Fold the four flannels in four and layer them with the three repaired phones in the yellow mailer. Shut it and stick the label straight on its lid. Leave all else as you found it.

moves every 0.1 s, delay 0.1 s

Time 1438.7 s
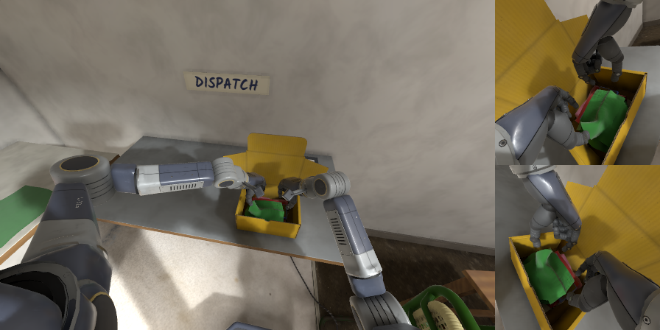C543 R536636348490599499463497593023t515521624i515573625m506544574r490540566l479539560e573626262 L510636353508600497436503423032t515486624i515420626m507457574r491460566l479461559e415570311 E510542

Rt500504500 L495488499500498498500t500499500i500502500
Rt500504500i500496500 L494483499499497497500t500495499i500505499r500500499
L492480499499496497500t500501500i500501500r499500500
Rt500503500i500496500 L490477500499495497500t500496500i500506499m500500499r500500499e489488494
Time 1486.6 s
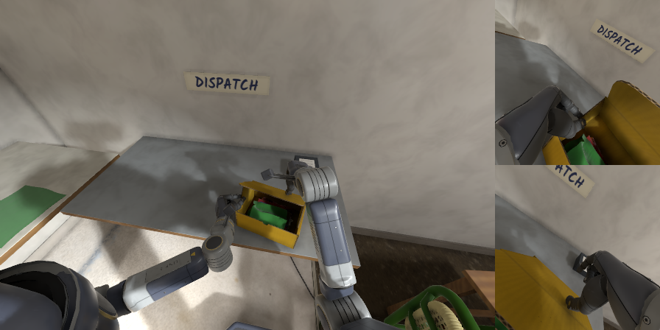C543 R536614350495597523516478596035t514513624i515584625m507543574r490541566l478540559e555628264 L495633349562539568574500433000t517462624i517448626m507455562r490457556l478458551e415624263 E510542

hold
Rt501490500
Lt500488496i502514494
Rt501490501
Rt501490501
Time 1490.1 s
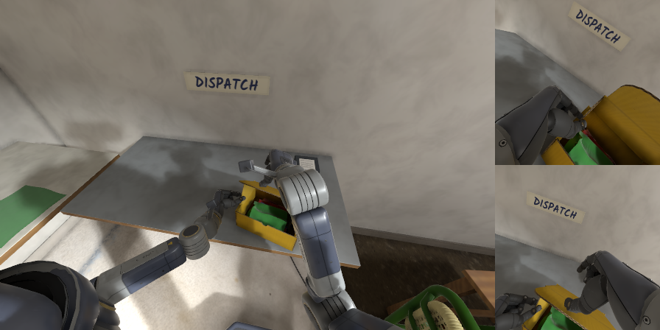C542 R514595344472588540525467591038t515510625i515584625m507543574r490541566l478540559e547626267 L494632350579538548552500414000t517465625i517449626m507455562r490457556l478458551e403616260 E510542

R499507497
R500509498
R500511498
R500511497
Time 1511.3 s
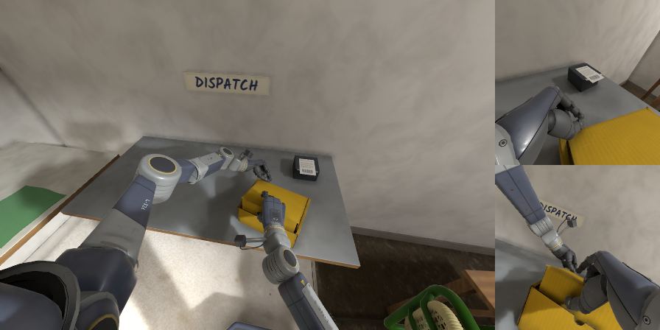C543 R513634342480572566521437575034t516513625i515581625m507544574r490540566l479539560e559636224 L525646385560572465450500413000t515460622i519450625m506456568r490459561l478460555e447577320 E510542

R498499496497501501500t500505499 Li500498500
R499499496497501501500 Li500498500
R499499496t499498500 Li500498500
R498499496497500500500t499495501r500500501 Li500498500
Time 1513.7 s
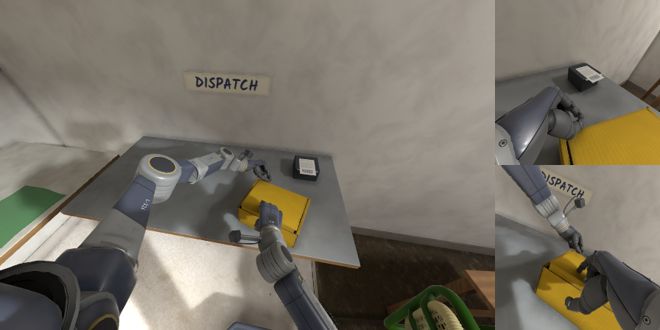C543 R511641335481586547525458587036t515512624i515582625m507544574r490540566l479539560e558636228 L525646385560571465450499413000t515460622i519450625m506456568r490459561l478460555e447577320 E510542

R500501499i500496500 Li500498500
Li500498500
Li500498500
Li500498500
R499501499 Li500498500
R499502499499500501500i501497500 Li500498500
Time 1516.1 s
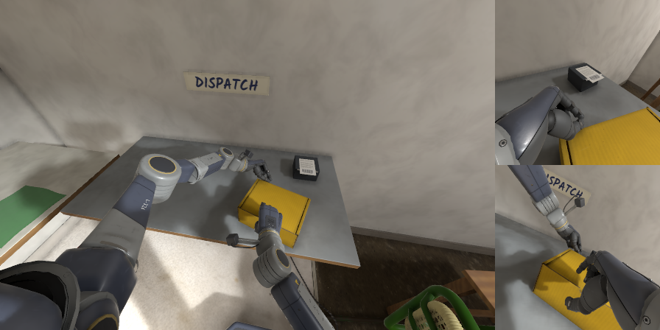C543 R513641334486585551526454585035t515512624i515581625m507544574r490540566l479539560e559636224 L525646385560571465450499413000t515460622i519450625m506456568r490459561l478460555e447577320 E510542

R524499489504503497500 Li500498500
R525499490504502497500 Li500498500
R523499491503502497500 Li500498500
R522500492503502497500 Li500498500
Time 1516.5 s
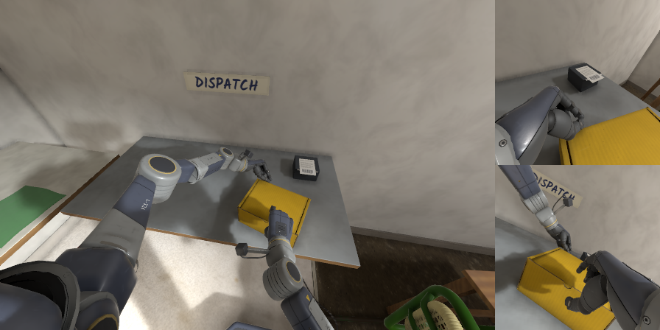C543 R523641330492583556527448581035t515512624i515581625m507544574r490540566l479539560e561635214 L525646385560572465450500413000t515460622i519450625m506456568r490459561l478460555e447577320 E510542

R520502492503502497500 Li500498500
R520504493502502497500 Li500498500
R520504494502502498500 Li500498500
R518504494503502498500 Li500498500
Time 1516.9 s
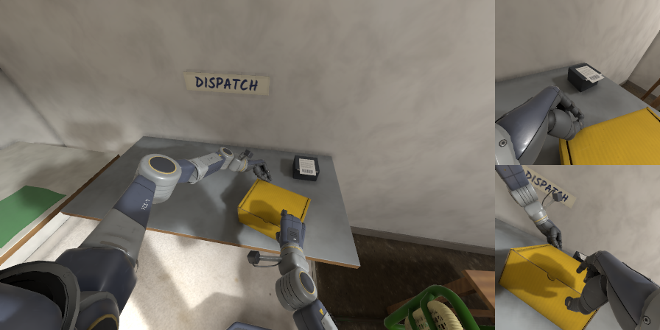C543 R531642327497581558527444579035t515512624i515581625m507544574r490540566l479539560e562633208 L525646385560572465450500413000t515460622i519450625m506456568r490459561l478460555e447577320 E510542

R513504495 Li500498500
R509503497501500499500 Li500498500
Li500498500
Li500498500
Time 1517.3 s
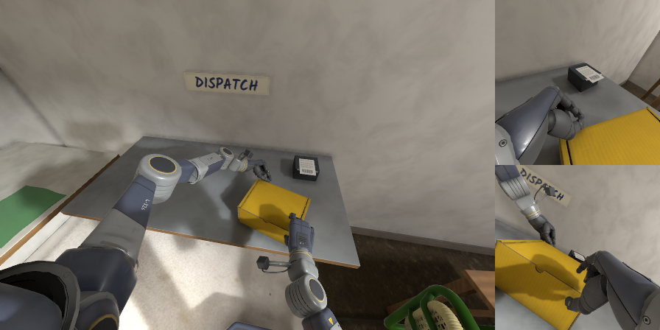C542 R538643326499579561527442577035t515512624i515581625m507544574r490540566l479539560e562631202 L525646385560572465450500413000t515460622i519450625m506456568r490459561l478460555e447577320 E510542

Li500498500
Li500498500
Li500498500
Li500498500
Li500498500
R499499500 Li500498500
Li500498500
R499500499 Li500498500
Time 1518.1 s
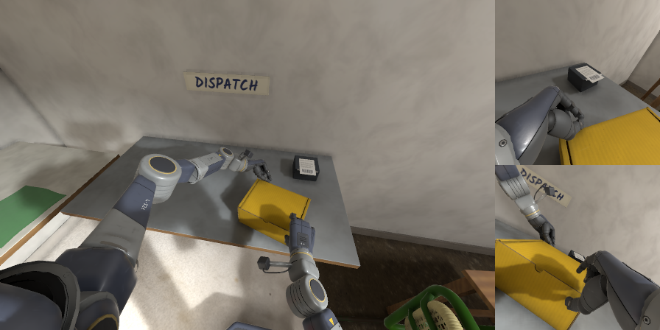C543 R538643326499579561527441577035t515512624i515581625m507544574r490540566l479539560e562631203 L525646385560572465450500413000t515460622i519450625m506456568r490459561l478460555e447577320 E510542

Li500498500
Li500498500
Li500498500
R501499500 Li500498500
R502499501 Li500498500
R502499502 Li500498500
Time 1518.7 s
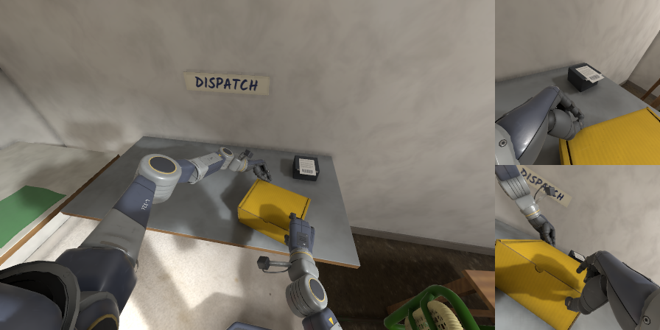C543 R538643326499579561527442577035t515512624i515581625m507544574r490540566l479539560e562631203 L525646385560572465450500413000t515460622i519450625m506456568r490459561l478460555e447577320 E510542

R501500502 L499501497i500498500
R501500502 Li500498500
R502500502500499500500 L498501497501499500500i500498500
R502500502500498500500t500501500 L497501497501498500500i500498500
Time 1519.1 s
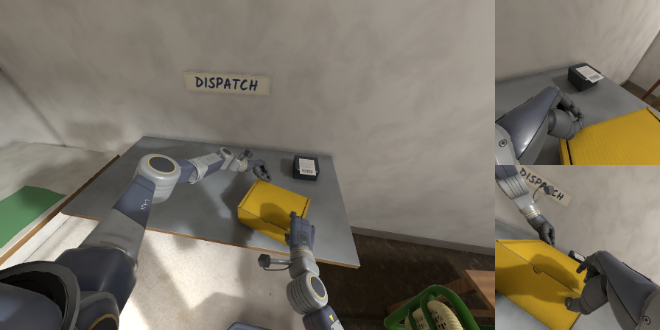C543 R538643327499579561526442577036t515511624i515581625m507544574r490540566l479539560e562632204 L525646385560572465450500413000t515460622i519449625m506456568r490459561l478460555e447577320 E510542

R502500502500497500500t500502500 L495501497500497500500i500498500
R502500503501496500500t499503500 L493501498500496500500i500498500
R502500503501496500500 L492502499500496500500i500498500
R501500502500497500500t500504500 L492502498500497500500i500498500
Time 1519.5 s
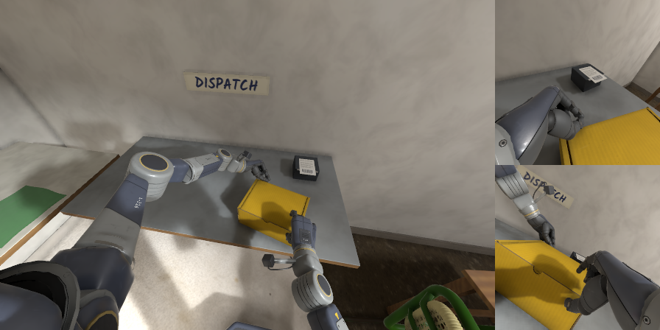C542 R539643329495579561522442578037t515510624i515581625m507544574r490540566l479539560e561632204 L522646385562572469455500411000t515459622i519449626m506456568r490459561l478460555e442575320 E510542

R501500502500497500500t500505500 L491502498500497500500i500498500
R501500503500496500500 L491502499500496500500i500498500
R501500503501496500500 L491502499500496500500i500498500
R501500503501496500500t501505500 L492502498500496500500i500498500
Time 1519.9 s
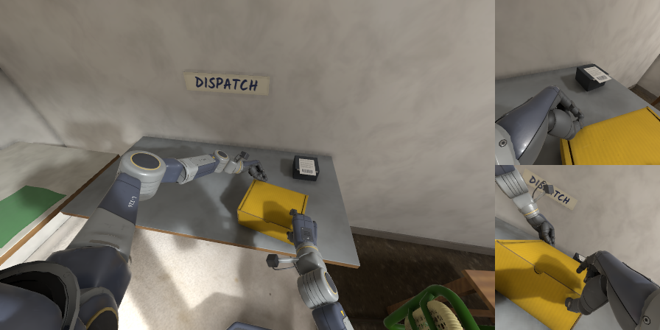C542 R539643330492579560518442579036t514511624i515581625m507544574r490540566l479539560e562632204 L519646386564572472460500408000t515459622i519449626m506456568r490459561l478460555e438573319 E510542

R501500502500496500500 L493502498500496500500i500498500
R501499503500496500500 L493502497500497500500i500498500
R501499503501497500500 L493502497501497500500t498500500i500498500
R501499503501497500500t502505501 L493502498501496500500i500498500
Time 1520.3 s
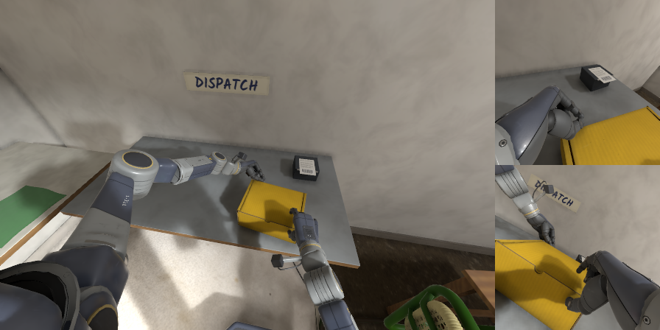C542 R540643331489580560514442580035t514512624i515581625m507544574r490540566l479539560e562632205 L517646386565572475465500406000t515459622i519449626m506456568r490459561l478460555e435572319 E510542

R501499503500496500500 L493502497500496500500t498501500i500498500
R501500503500496500500 L492502497500497500500i500498500
R500500503501496500500 L493502497500497500500i500498500
R500499504501496500500 L494502497500496500500i500498500
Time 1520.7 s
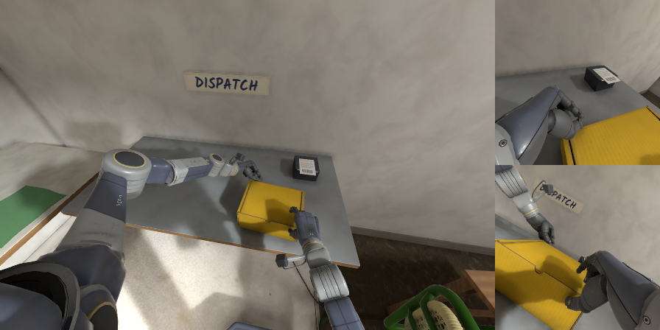C542 R540643332486580559509442581034t515513625i515581625m507544574r490540566l479539560e564632206 L514646386566572479470500405000t515459622i519449626m506456568r490459561l478460555e431571318 E510542

R500499504500496500500t502504499 L494502497500496500500i500498500
R500500504500497500500 L493502497500497500500i500498500
R500500503501497500500 L493502497500497500500i500498500
R500499503501497500500 L494502497500497500500i500498500
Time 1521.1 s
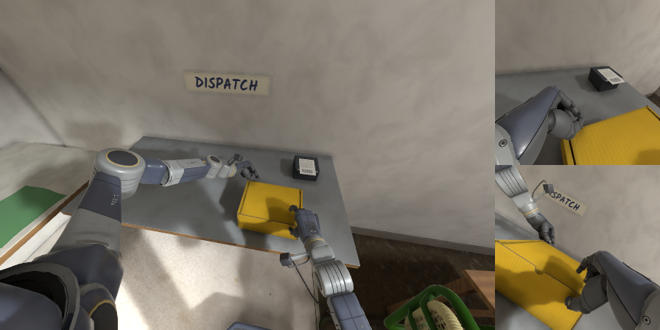C542 R541643334482579558504442581034t515513624i515581625m507544574r490540566l479539560e565633208 L511646386568572483476500403000t515459622i519449626m506456568r490459561l478460555e428570317 E510542

R500499502500497500500 L495502497500497500500i500498500
R500499502500497500500 L495502497500497500500i500498500
R500499502 L496502497i500498500
R500499501501499500500 L497502497500499500500i500498500
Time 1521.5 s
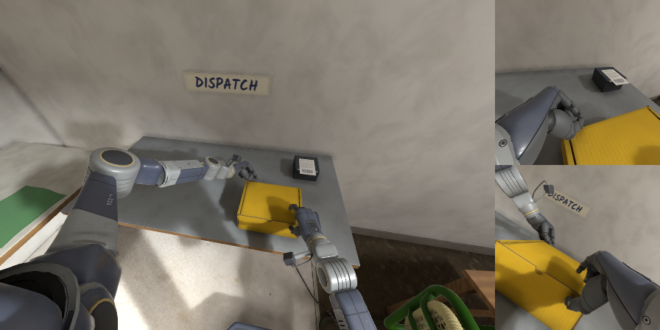C542 R541643335480580557501442581035t516512624i515581625m507544574r490540566l479539560e566633209 L509646385568572486480500402000t515459622i519449626m506456568r490459561l478460555e426569317 E510542

Li500498500
Rt500504500 Li500498500
R499500500 Li500498500
Li500498500
Li500498500
Li500498500
Re492502501 Li500498500
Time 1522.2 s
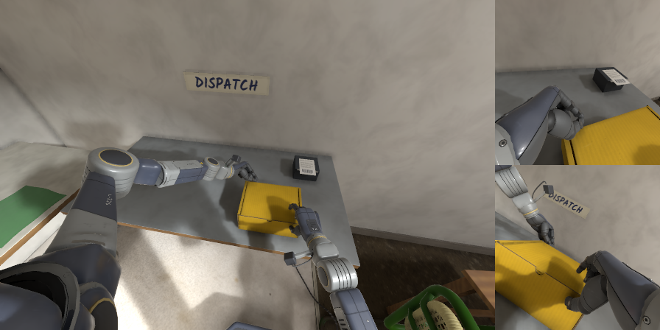C542 R541643335480579558501441581035t515512624i515581625m507544574r490540566l479539560e566633209 L509646385568572486480499402000t515459622i519449626m506456568r490459561l478460555e426569317 E510542

Re488502501 Li500498500
R500500500500500500500e488501501 Li500498500
Re489501501 Li500498500
Li500498500
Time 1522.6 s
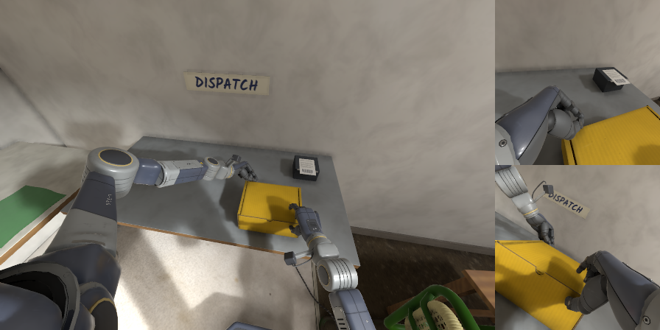C542 R541643335480579558501441581035t515512624i515581625m507544574r490540566l479539560e562633209 L509646385568572486480499402000t515459622i519449626m506456568r490459561l478460555e426569317 E510542

Re491501501 Li500498500
Re488501501 Li500498500
R500498498t500501500i500492500 L500501499i500498500
R500496493i500488500 L499499500i500498500
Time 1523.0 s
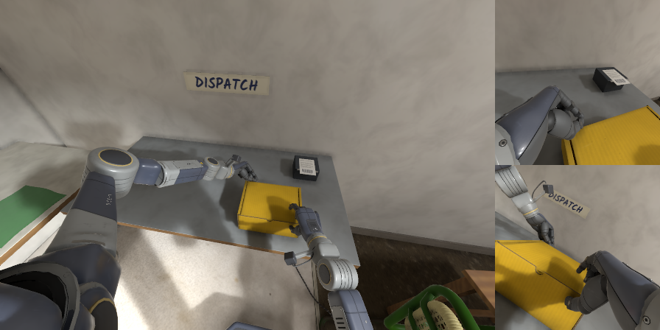C542 R541643335480579558501441581035t516512624i515581625m507544574r490540566l479539560e558634209 L509646385568572486480499402000t515459622i519449626m506456568r490459561l478460555e426569317 E510542

R502494489501500501500t499500500i500488500 L499497502i500498500
R505492486t500509499i501495499r500500499l500500499 L499494505t499500499i500498500
R509490487502500502500t501523496i502485496m500500497r500500497l500500498 L498491505501500500500t500497498i500499499
R516490492503500503500t500505500i500498500m499500500r501500500l501500500 L496489504501500501500t501491496i502506496m500500499r500499499l501500499
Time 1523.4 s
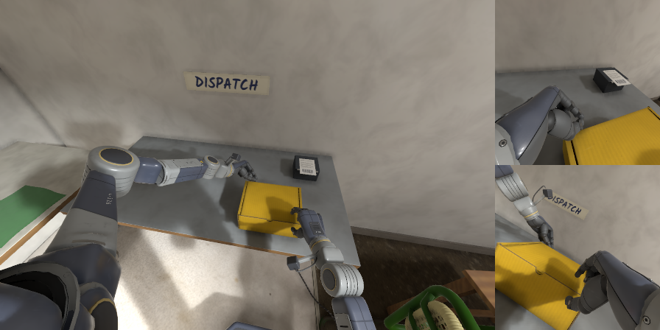C543 R542640331479579558501441580027t515514624i515569625m507544574r490540566l479539560e559632204 L509645386568572486480499402000t514461622i519449625m506456568r490459561l478460555e426568317 E510542

R524490497504500503500t500502501r500500501 L495489502502501501500t501489496i502507496m500500497r500500497l501499498
R531489500504499503500t499496502m500500502l500500501e502500502 L494488500503503502500t500499500i499498499r500500497
R534490501504499503500t501512498i501490497m500500499r500500499l500500499e499502507 L492488499503504503500t500502501i498496501r500499497l500499498
R534491503505499504500t500502500i499501500m500500501r500500501l499500500 L490488497504504503500t499512503i496491503m500500508r500501507l500502506
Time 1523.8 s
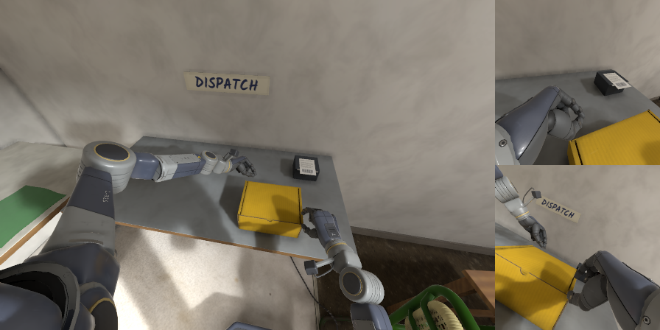C543 R554635330475574563504436577016t515523624i516566625m506543574r490540566l479539560e560632203 L506640388566574486477502403000t514457620i521448625m506456566r490459559l479459553e425563316 E510542

R529493505505499504500t500501500l501500500 L489488496504504503500t500512501i499496500m500500507r500501506l500502505
R522496508504499503500m500500501r500500501l500500501 L489488496504504503500t501503499i500504497m500500504r500501504l500501503
R517500513504499502500 L489489495504504503500t502490496i502514493m500500497r500499498l500499498
R515503518505500502500 L490490494503504503500t502486496i501514494m500500497r500500497l501499497
